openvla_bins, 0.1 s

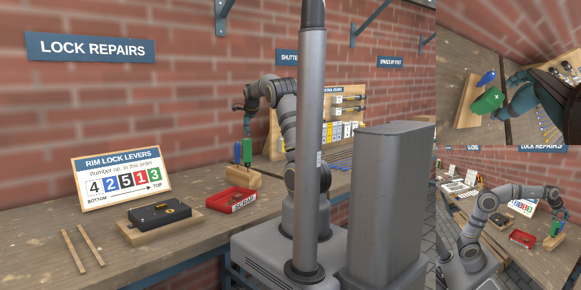R 135 -54 1339, 3 98 20, 1 -20 98, 63, tips 13 2 105, 20 77 106, 5 77 106. Base. Camera 1352, -3 -98 -20

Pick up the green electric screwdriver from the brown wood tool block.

128 128 128 128 128 128 223 128 128 128 128 128 128 128 128 128 128 128 128
